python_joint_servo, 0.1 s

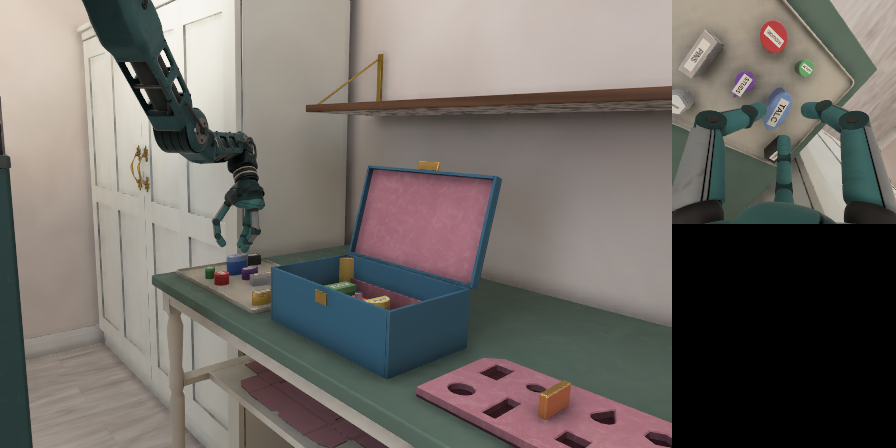R joints -41 35 55 -28 -112 -72, 416 260 81, -20 5 -98, -23 97 10, 47, tips 0 -32 153, 28 16 152, -27 16 153. Torso joints 719. Base. Camera -109 -907 349, 57 80 -17, 82 -58 2
arm.servo_j([-0.710, 0.605, 0.952, -0.488, -1.954, -1.263])
arm.gripper.move(0.047)
arm.move_thumb(0.000, -0.032, 0.153)
arm.move_index(0.028, 0.016, 0.152)
arm.move_middle(-0.027, 0.016, 0.153)
torso.move(0.719)
base.move(0.000, 0.000, 0.000)

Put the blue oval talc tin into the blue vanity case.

arm.servo_j([-0.712, 0.607, 0.947, -0.490, -1.956, -1.251])
arm.move_middle(-0.027, 0.016, 0.152)
